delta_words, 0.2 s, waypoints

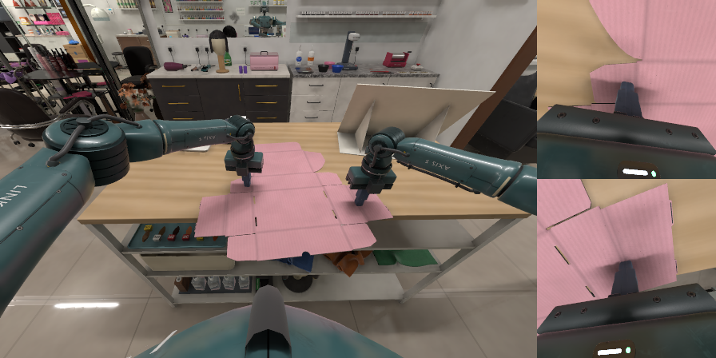R 281 441 400, 1 100 1, 100 -1 0, 0. L -73 440 485, 1 99 10, 99 0 -11, 0. Base. Head 0 41. Camera 1296, 0 66 75, 100 0 0

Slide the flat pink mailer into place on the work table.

R left 1 down 3 tipaway 0 L down 2 away 1 B500500500 E499500
